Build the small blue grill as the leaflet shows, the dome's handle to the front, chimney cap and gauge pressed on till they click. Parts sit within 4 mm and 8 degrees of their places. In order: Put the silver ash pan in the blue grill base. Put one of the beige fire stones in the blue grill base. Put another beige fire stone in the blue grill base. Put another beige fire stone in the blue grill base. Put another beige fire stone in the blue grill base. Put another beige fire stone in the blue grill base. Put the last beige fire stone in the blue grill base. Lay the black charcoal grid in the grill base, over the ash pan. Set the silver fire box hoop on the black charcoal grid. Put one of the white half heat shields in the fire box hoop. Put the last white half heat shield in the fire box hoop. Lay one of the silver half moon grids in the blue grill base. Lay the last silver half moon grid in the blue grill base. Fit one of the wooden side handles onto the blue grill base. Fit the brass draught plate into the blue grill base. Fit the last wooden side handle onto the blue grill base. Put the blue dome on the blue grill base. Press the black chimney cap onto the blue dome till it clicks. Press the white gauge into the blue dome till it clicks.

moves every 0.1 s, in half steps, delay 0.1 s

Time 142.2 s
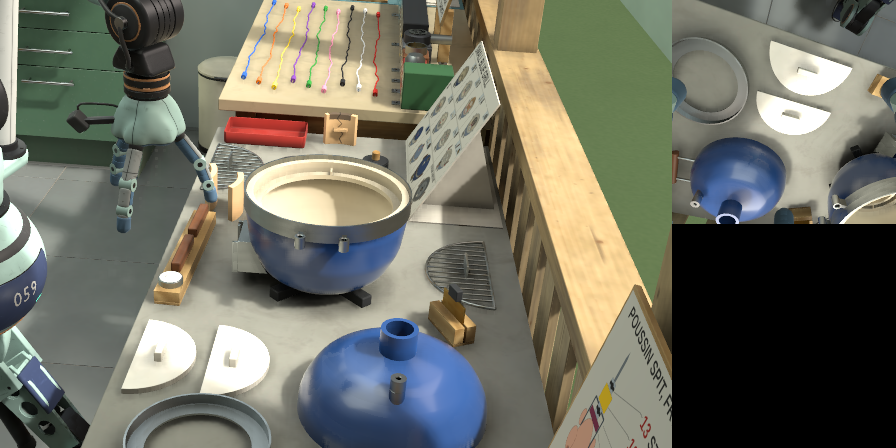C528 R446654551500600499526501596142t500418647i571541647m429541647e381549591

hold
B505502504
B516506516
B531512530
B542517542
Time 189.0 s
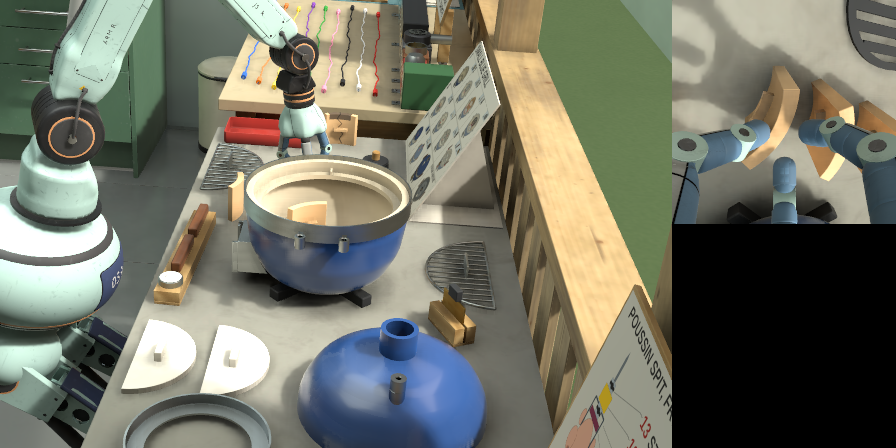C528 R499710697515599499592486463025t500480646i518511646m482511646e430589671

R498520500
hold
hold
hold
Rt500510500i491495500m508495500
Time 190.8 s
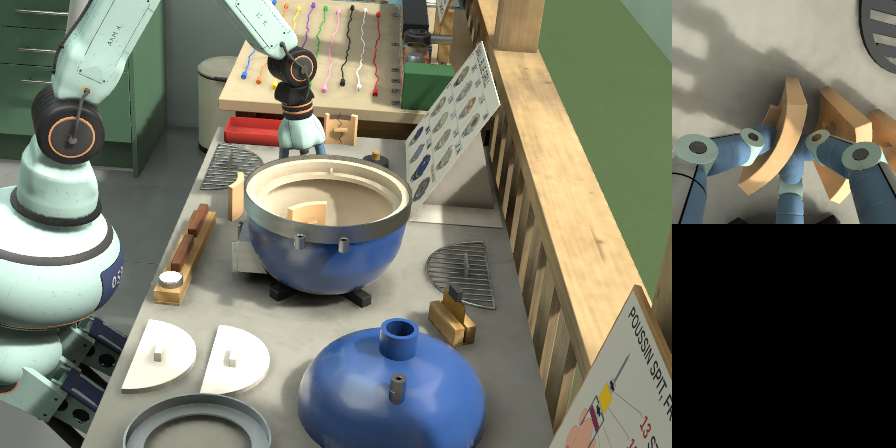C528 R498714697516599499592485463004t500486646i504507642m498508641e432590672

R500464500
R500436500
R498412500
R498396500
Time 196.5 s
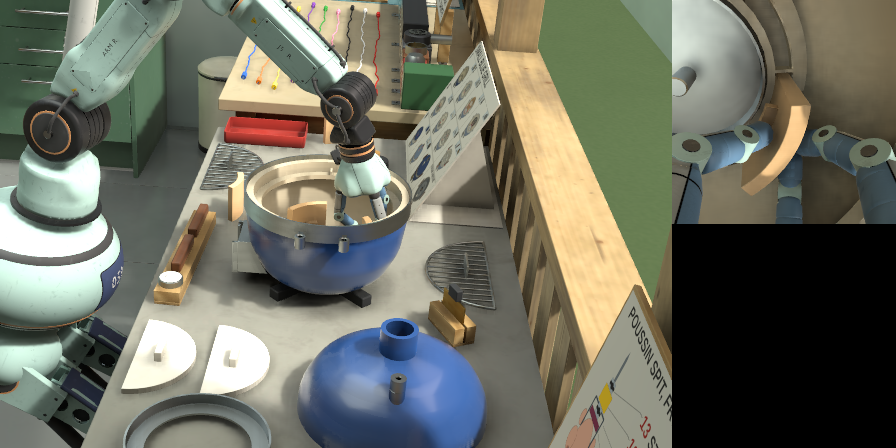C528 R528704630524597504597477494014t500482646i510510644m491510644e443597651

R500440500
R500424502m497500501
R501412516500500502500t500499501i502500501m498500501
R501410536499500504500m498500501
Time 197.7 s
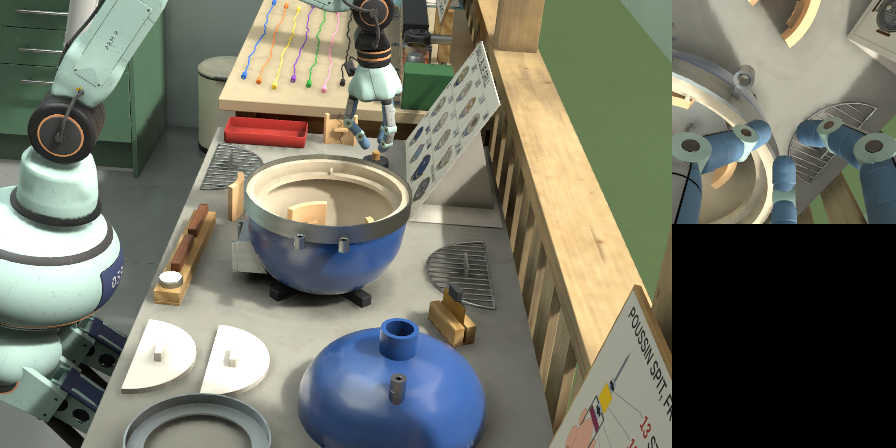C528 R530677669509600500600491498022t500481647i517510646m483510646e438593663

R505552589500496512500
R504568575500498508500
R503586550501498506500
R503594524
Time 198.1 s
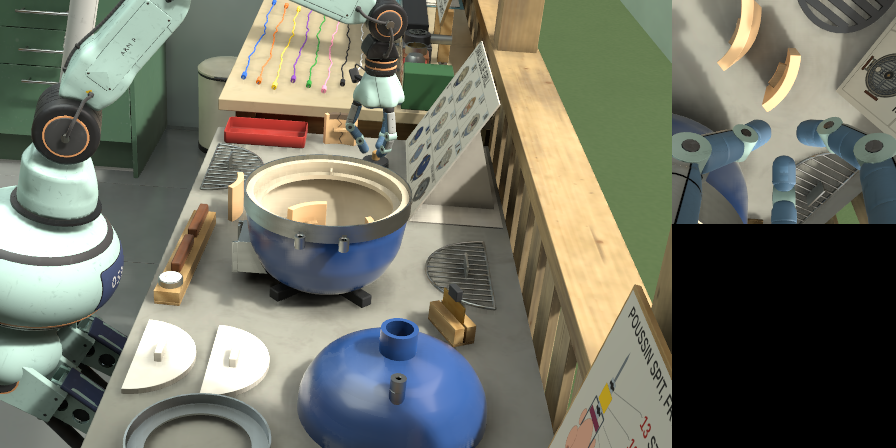C528 R530690687501600500600499500022t500481647i517510646m483510646e447600670

R501576506
R500554500
R500530498
hold
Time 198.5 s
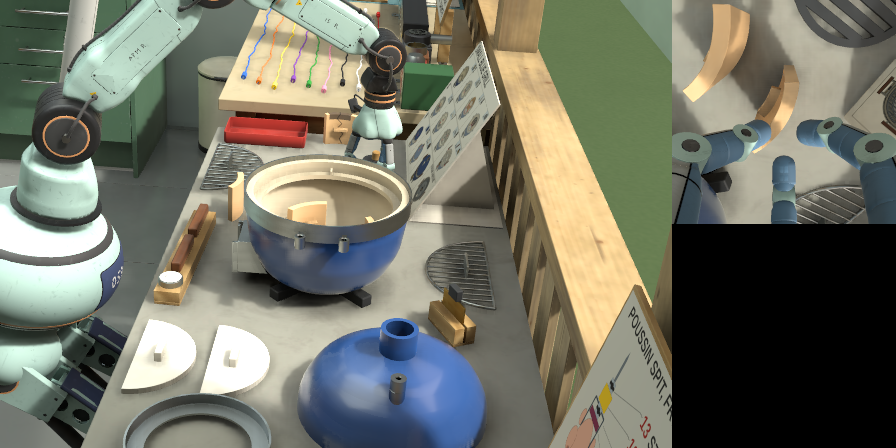C528 R531705689500600500600500501022t500481647i517510646m483510646e453605672

R500500500
hold
R500502500t500498499i501501500m499501500
R500516500
R500532500498502500500t500499500
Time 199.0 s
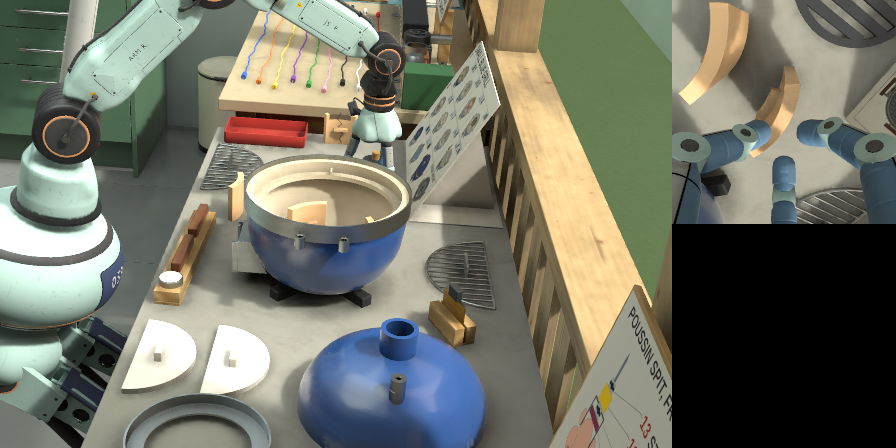C528 R531706689500600501600500501024t500480647i517510646m483510646e453605672

R500540500
R500538502
R498524500
hold
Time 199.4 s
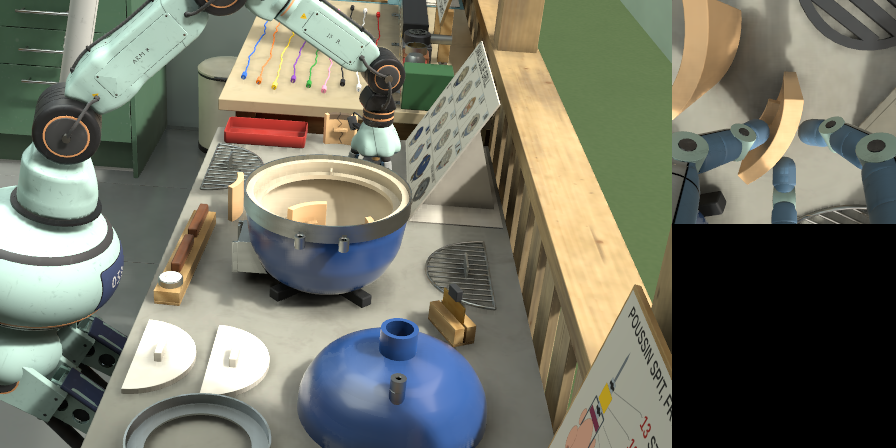C528 R531714689500600500600500500025t500479647i518510647m482511646e456608673

hold
hold
Rt500505500i496498500m504498500
Rm508495500
Rt500506500i496497500m504497500
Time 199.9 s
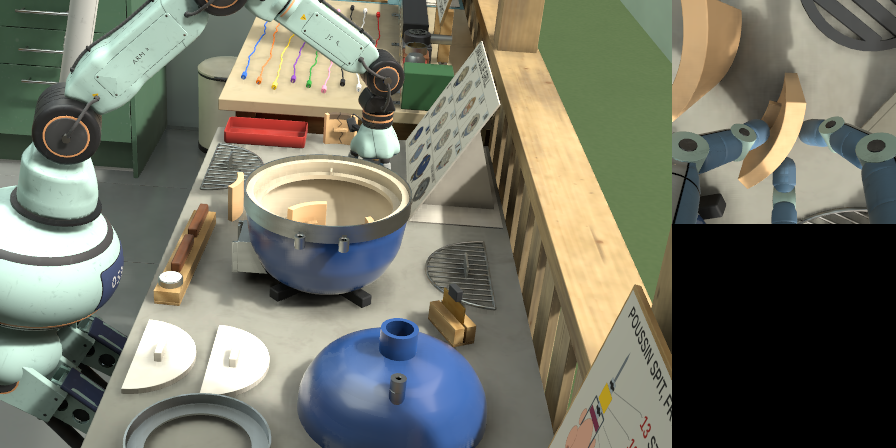C528 R530715689500600500600500500024t500480647i517510647m483510646e456608673

Rt500506500i496497500m504497500
Rt500501500i496497500m500499500
Rt500506497i494496497m507496497
Rt500518489i479488485m523486484
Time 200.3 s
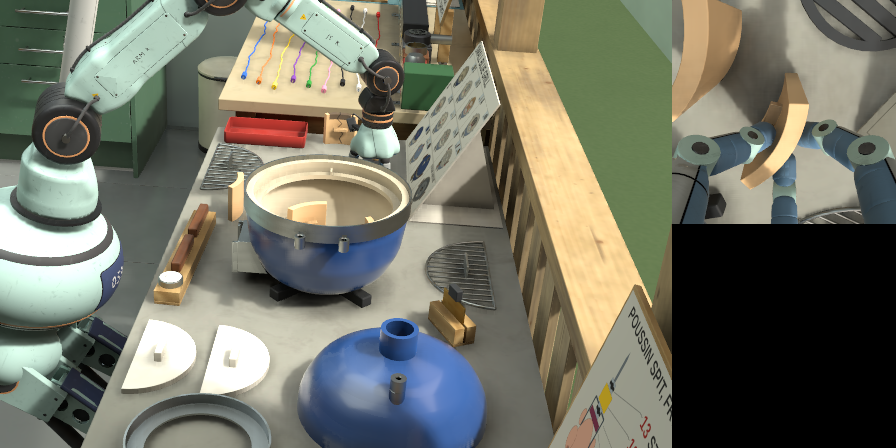C528 R530714689500600500600500500015t500484648i514508647m487508647e456608673

Rt500529480i469481472m533480471
Rt500532478i469480470m532479469
Rt500533477i474479474m526478473
Rt500532477i474479472m528478470
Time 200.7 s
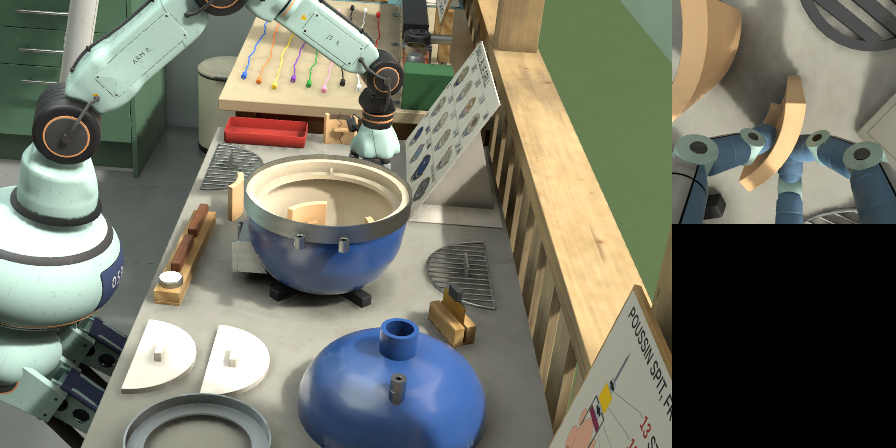C528 R530715689500600500600500500004t500486646i504508642m497508643e456608673

hold
Rt500531478i473479472
R500496500
R500478500
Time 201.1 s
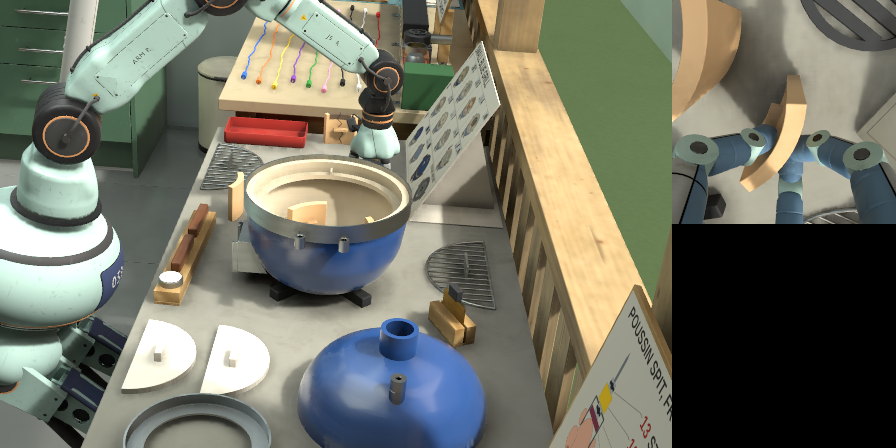C528 R530715689500600500600500500004t500486646i504508642m497508643e456608673

R500454500
R500426500
R500404500
R500386500
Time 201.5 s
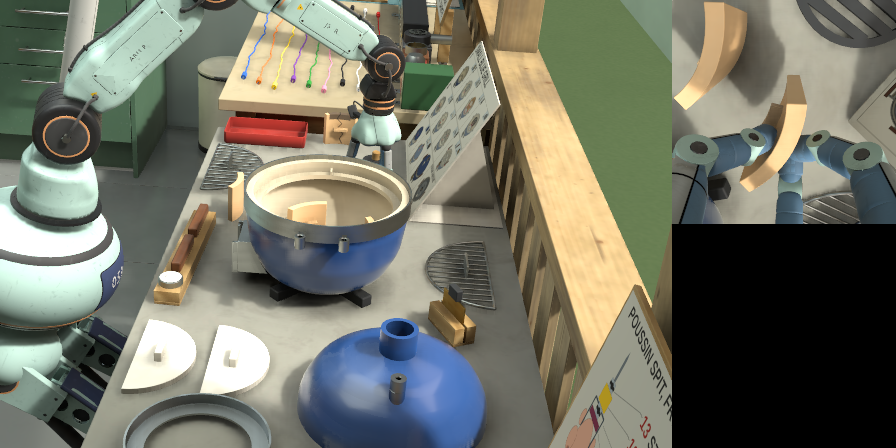C528 R530705689500600500600500500004t500486646i504508642m497508643e453605672

R498378500
R497382494500494502500
R495394483500488500500
R488412459502472498500
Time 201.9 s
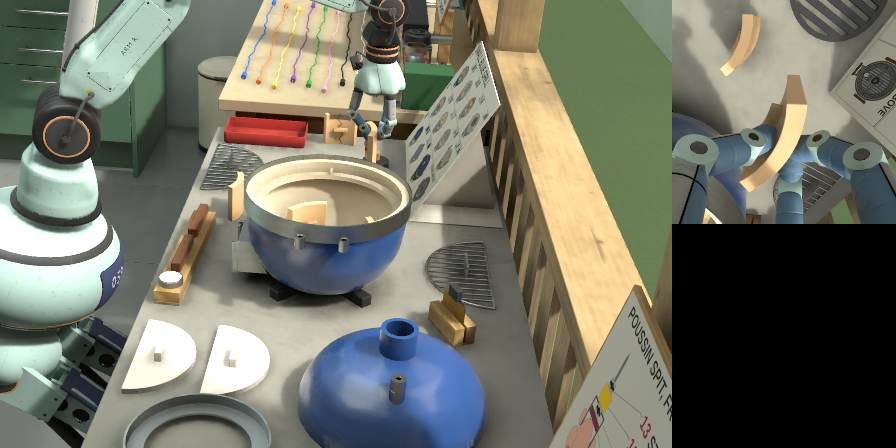C528 R530679689500600500600500501004t500486646i503508642m497508643e446599671

R480430437504456497500
R477456421506446497500
R475478413503442495500
R475490413503440493500
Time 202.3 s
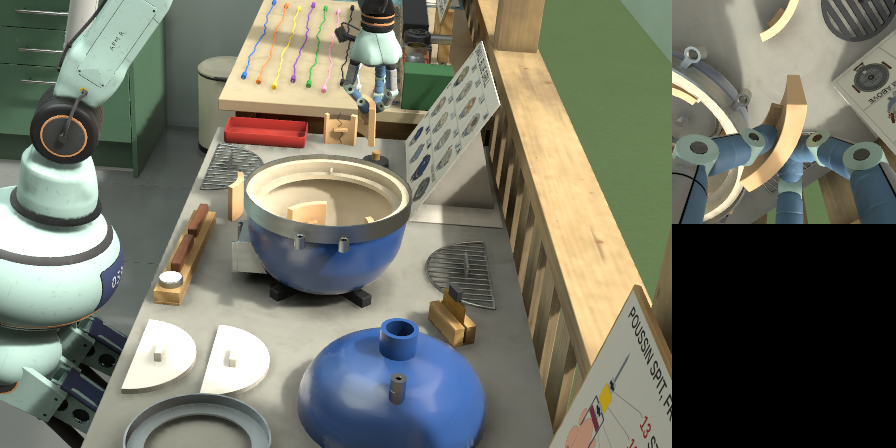C528 R527664676502600503595497530004t500486646i503508642m497508643e438593666

R476494415503442493500
R476512415501442494500
R476536419501444494500
R484562438501456494500
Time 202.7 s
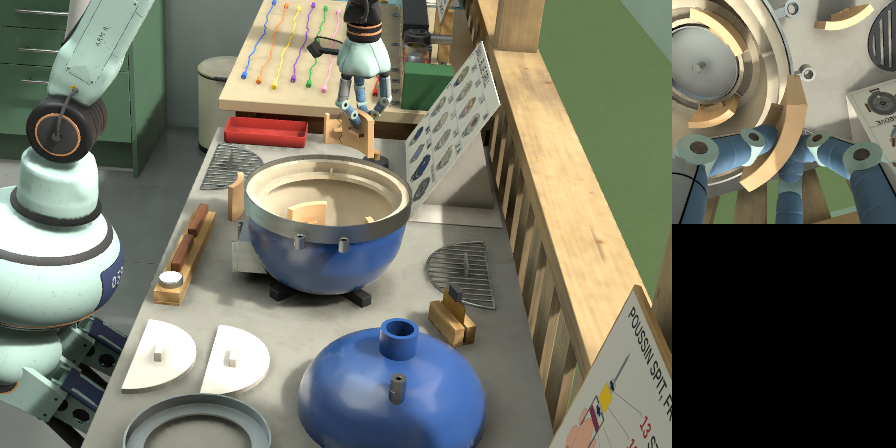C528 R521664657505600507572492568004t500486646i503508642m497508643e431590660

R490580459499472496500
R494574479500486498500
R499554494
R498530500
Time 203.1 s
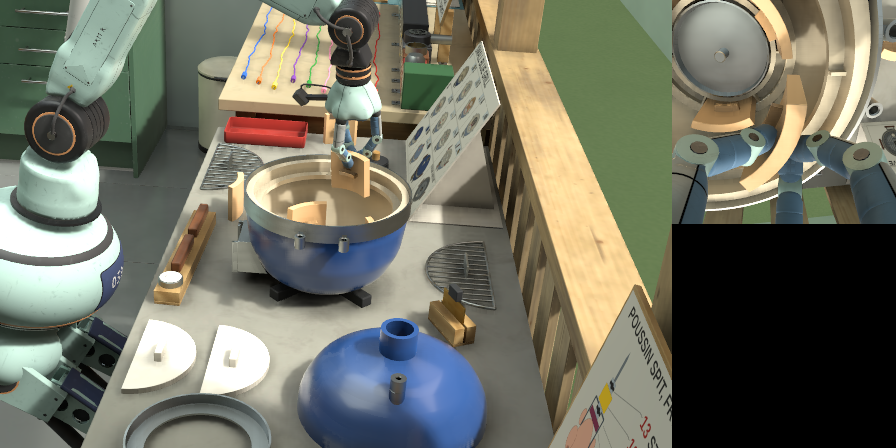C528 R518679647506599509554489583004t500486646i503508642m497508643e432590658

R498508502498500500500
R500498500
hold
R500500500
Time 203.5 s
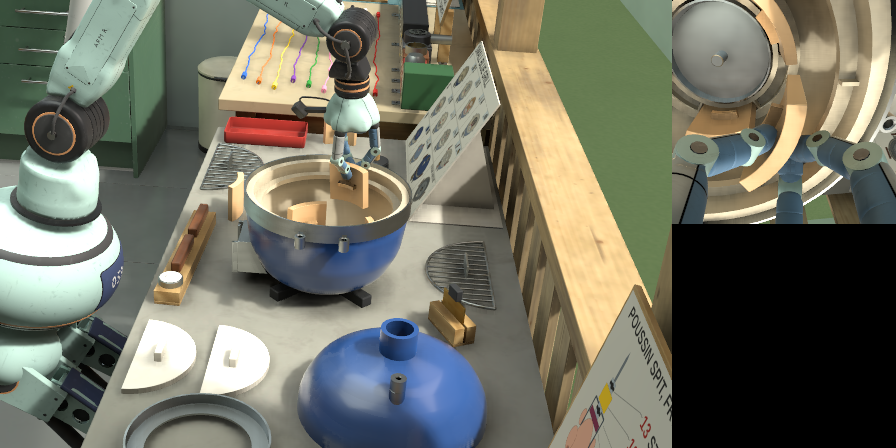C528 R518683647506599509554490584004t500486646i503508642m497508643e433591657

R500508498500502500500
R501518496500504500500
R502528498
R500534500
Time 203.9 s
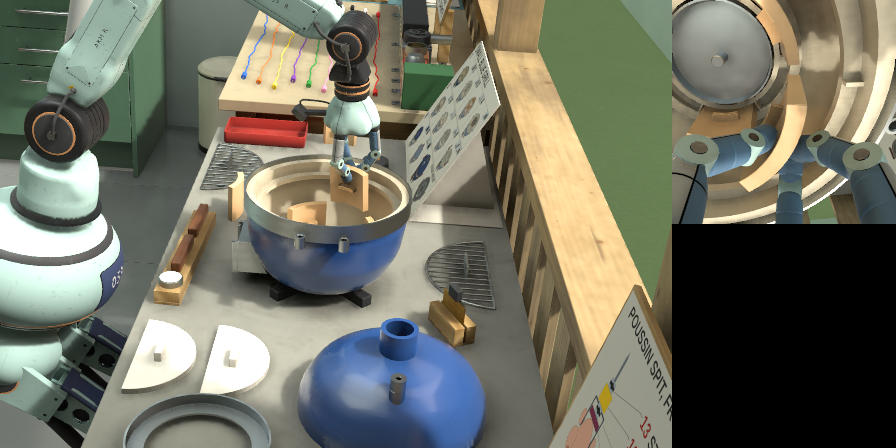C528 R518685647506599509555490583004t500486646i503508642m497508643e434591657

R500544500
R500552500
R500546500
R500536500
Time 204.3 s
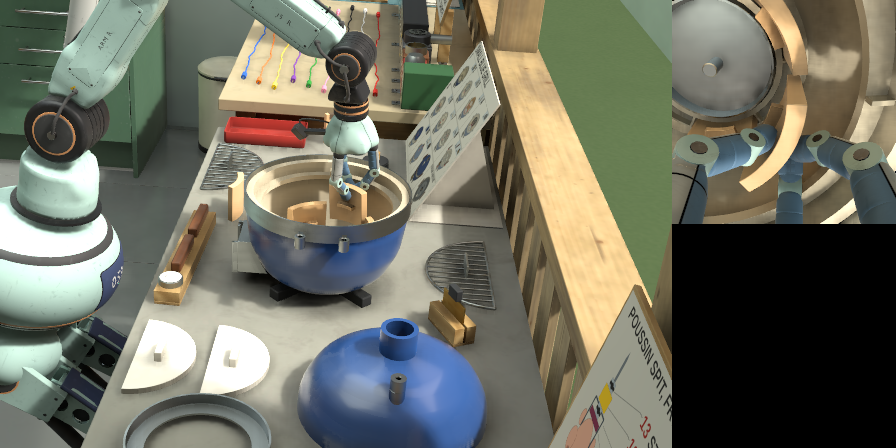C528 R518694647506599509555490583004t500486646i503508642m497508643e438593657

R500518500
R500506500
hold
hold
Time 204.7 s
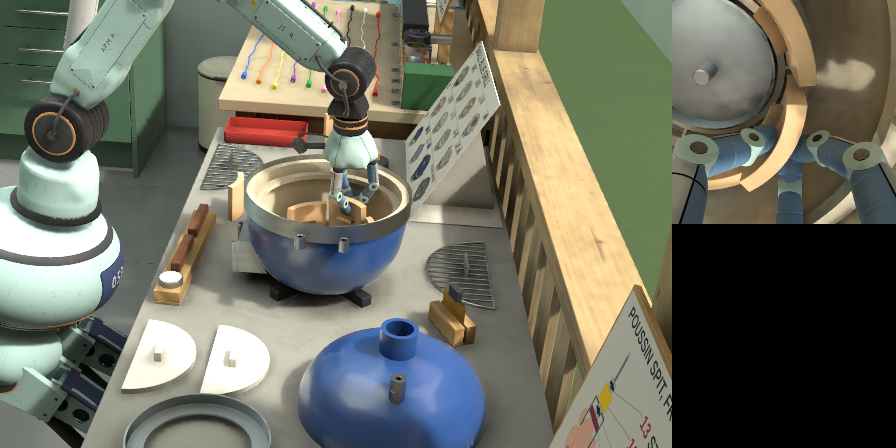C528 R518700647506599509555490583004t500486646i503508642m497508643e440594656

hold
R500502500
R498506500
R498508500
R498508500
R498508498
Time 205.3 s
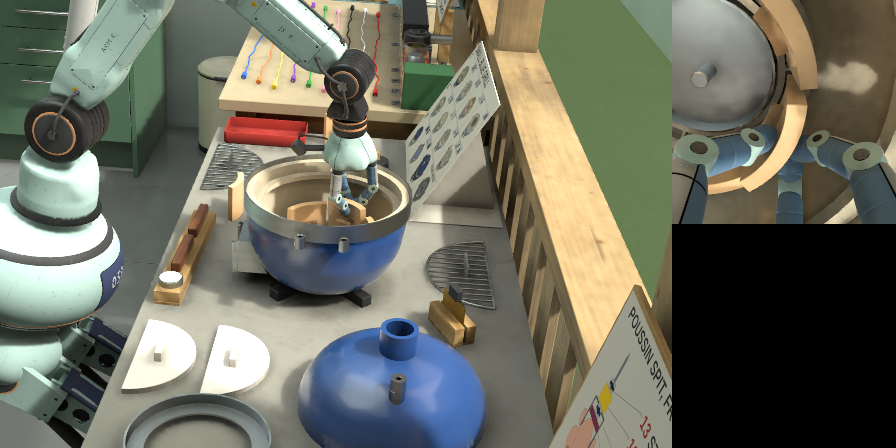C528 R518701647506599509555489583004t500486646i503508642m497508643e440595656

R500506498
R500504498
R500504498
R500508500
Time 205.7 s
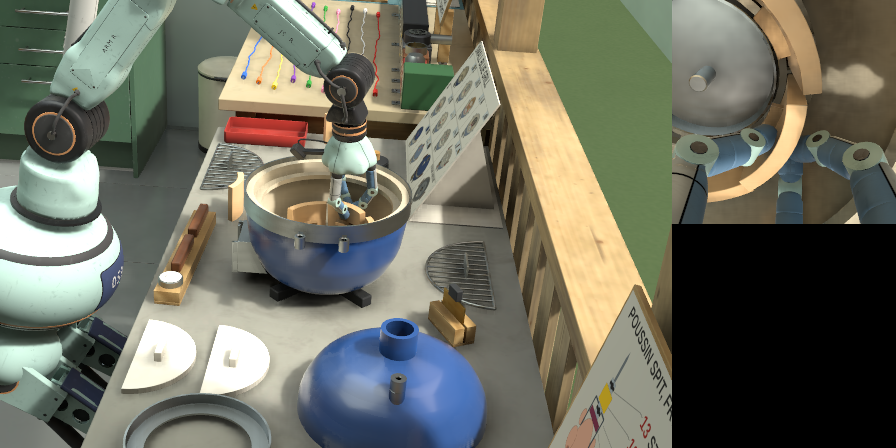C528 R518702647506599509555489583004t500486646i503508642m497508643e440595656

R500510500
R500510500
R500506500
hold
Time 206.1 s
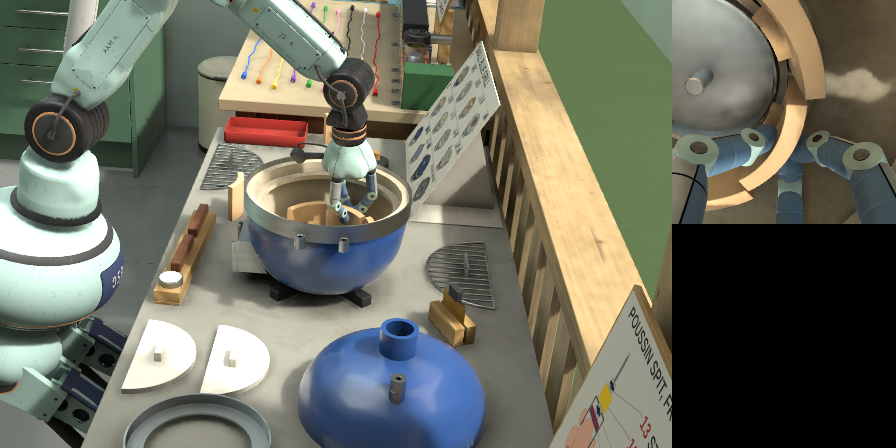C528 R518704647506599509555489583004t500486646i503508642m497508643e441596656

R500500500
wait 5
Rt500518490i484487487m517486486
Rt500502499i498499499m502498499
Rt500498500i501501500m498501500
Rt500496500i503502500m497502500
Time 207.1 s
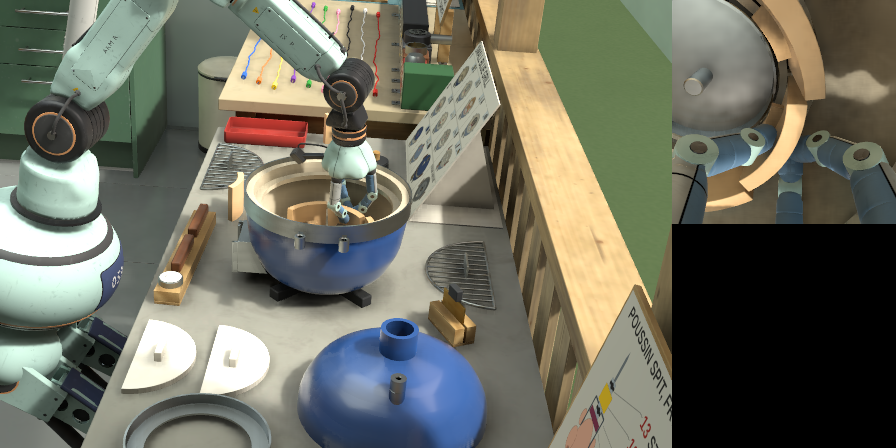C528 R518704647506599509555489583005t500486646i503508642m497508643e441596656

Rm497501500
hold
Ri503500501m496501501
Ri506500503m494500502
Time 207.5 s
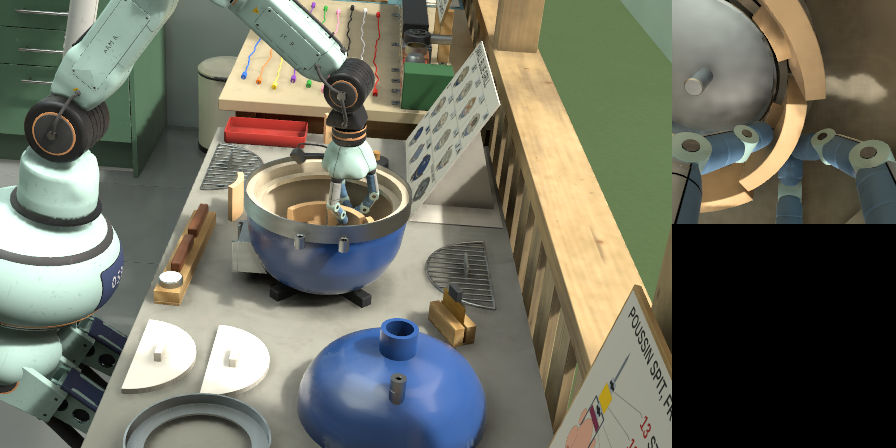C528 R518704647506599509555490583012t500482646i507510642m493510644e441596656

R500500502507500495500t500499500i508500503m493500502
R503498506518500488500
R505486505522500486500m496500501
R503468504
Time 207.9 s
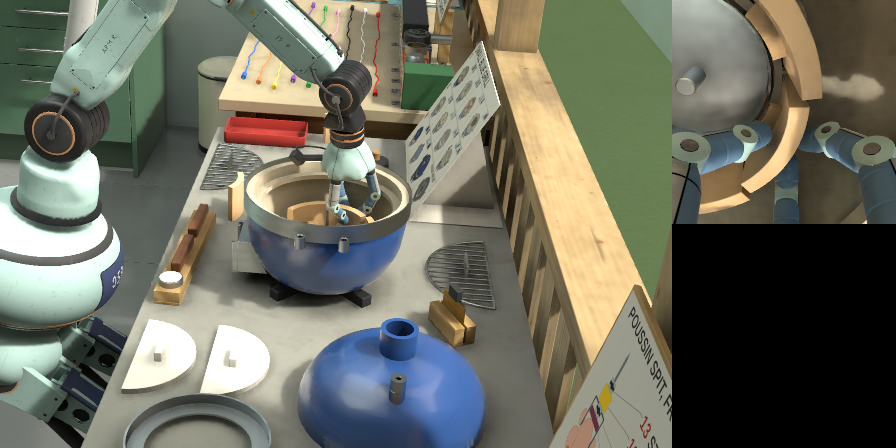C528 R518704648510598515555482582018t500481646i513510645m486510646e440595655

R500448500504500497500m499500500
R500430500
R498416509500504502500i501500501m499500500
R496406523499514506500t500500501
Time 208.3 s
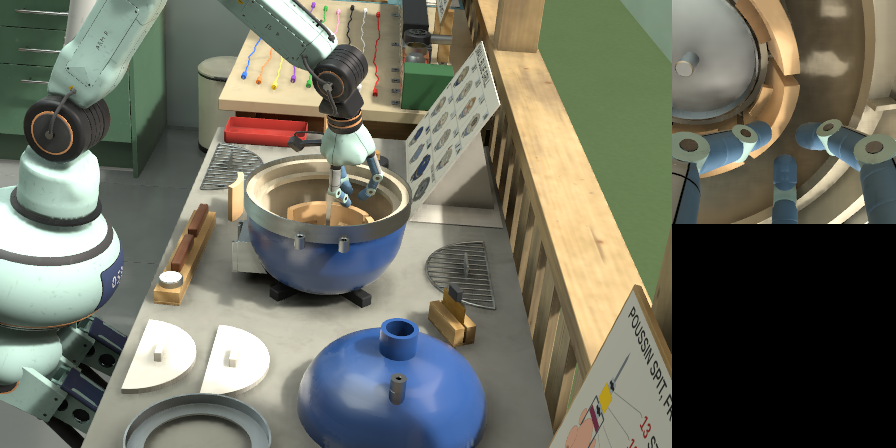C528 R519694648514597520554475581020t500481646i515510645m485510646e435592655

R494414546498526511500i502500501
R491438571496540513500
R490466587495550515500
R491496593493554518500
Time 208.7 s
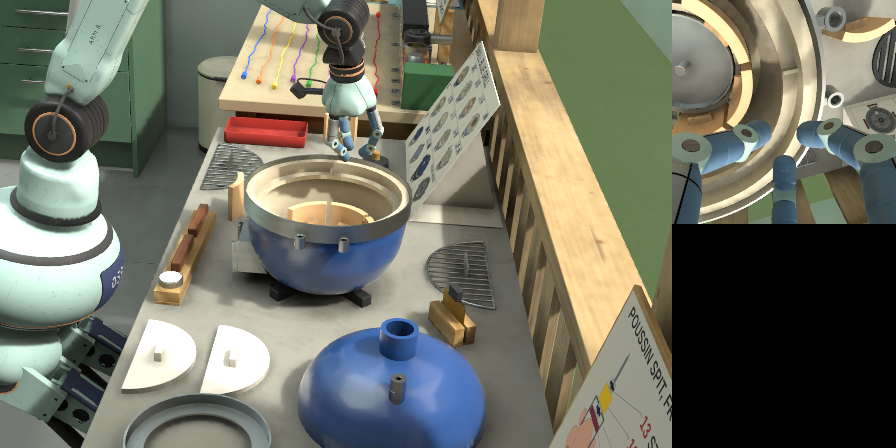C528 R518676658511598516570481569022t500481647i516510646m484510646e428588660

R490520600493558518500
R490536606491564516500
R488548600490560512500
R490562587492552510500
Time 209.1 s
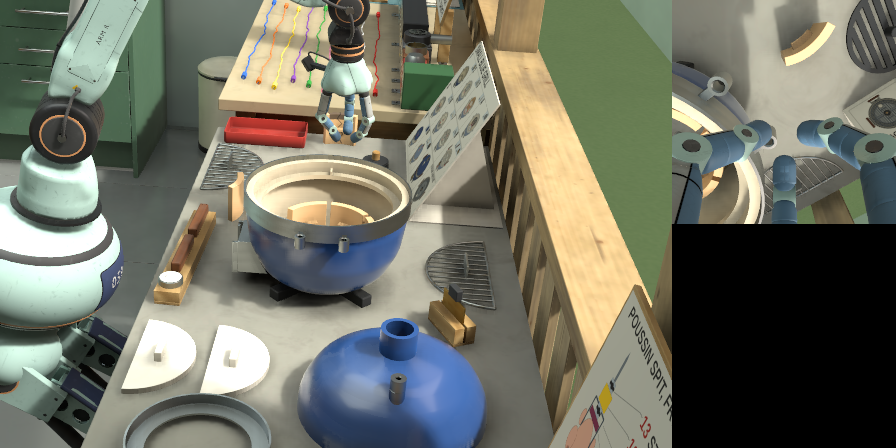C528 R515678679504600506594494532022t500481647i517510647m484510646e430589665

R493578569495542507500
R497592537496524503500
R499590515498510500500
R500568502
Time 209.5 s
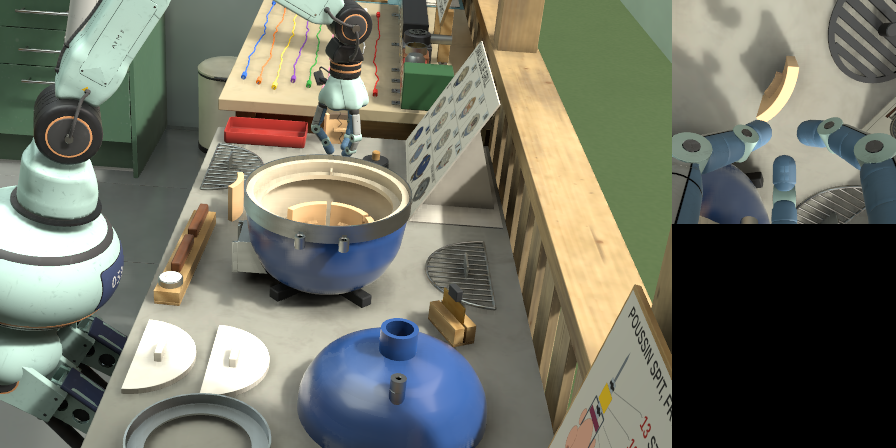C528 R514695694500600499600500503022t500481647i517510647m484510646e438594672

R500544500502500500500
R500520498
R500504500
hold
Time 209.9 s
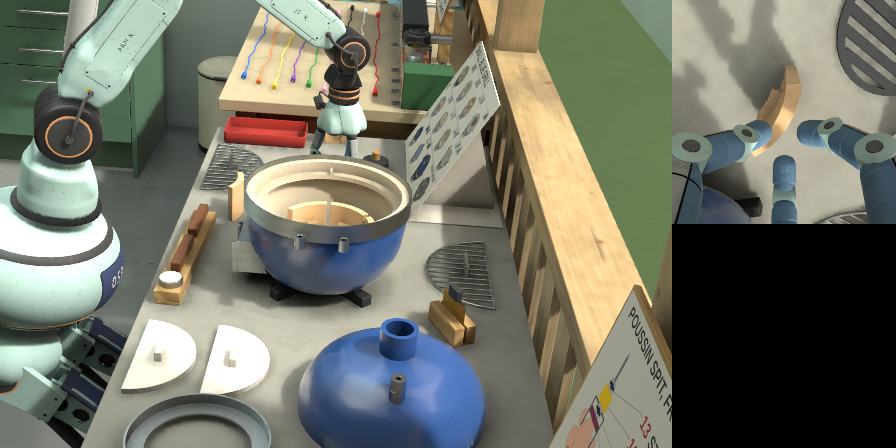C528 R514706694500600500600500502022t500481647i517510647m484510646e443597673

hold
R500518500t500498499i501501500m498501500
R500536500
R500542500500502500500t500498500
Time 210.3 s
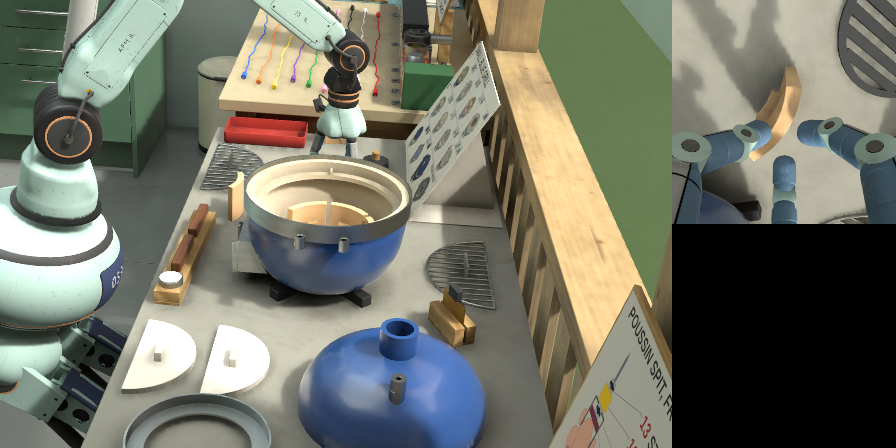C528 R514708694500600500600500502023t500480646i517510647m483510646e443597673

R500536500i501500500
R500522500
hold
hold
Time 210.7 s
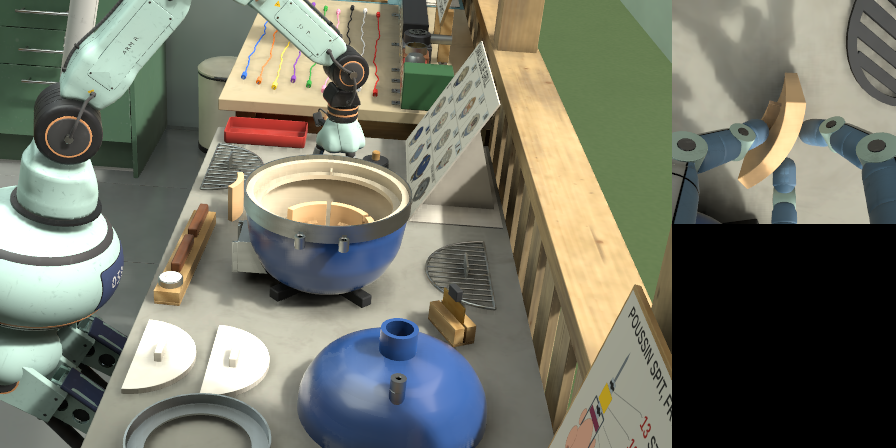C528 R514715694500600500600500501026t500479647i518511647m482511646e446600674

hold
Rt500505500i496497500m508495500
hold
Rt500505500i496498500m504498500
Rt500506500i495498500m504498500
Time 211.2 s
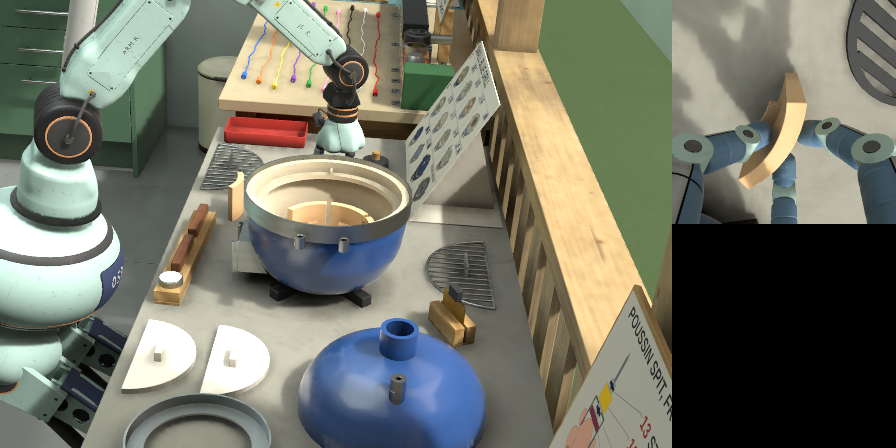C528 R514714694500600500600500501017t500482647i515508647m487507647e446599674

Rt500501500i495498500m500499500
Rt500502499i499499499m501499499
Rt500514493i485490490m516490490
Rt500526484i473483478m529483477
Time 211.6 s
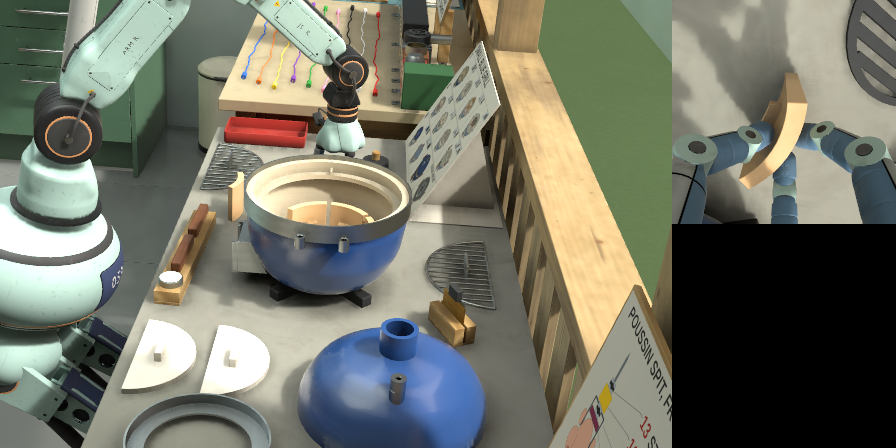C528 R514714694500600500600500502014t500483647i512508647m488508647e446599674

Rt500533476i466479467m536478465
Rt500533476i471479471m529478470
Rt500533476i471480471m525479472
Rt500532478i471479470m526478471
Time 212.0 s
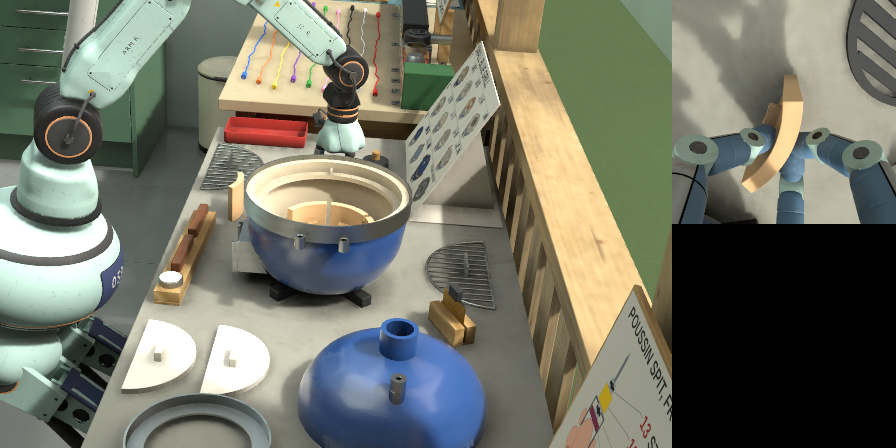C528 R514715694500600500600500502004t500486646i505507643m499507642e446600674

hold
hold
R500476500
R500450500
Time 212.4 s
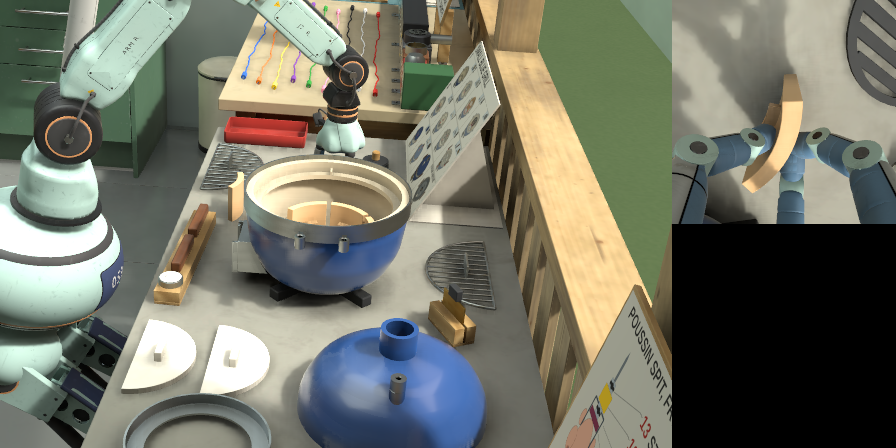C528 R514714694500600500600500501004t500486646i505507643m499508642e446600674

R500422500
R500404500
R498394500
R498392500
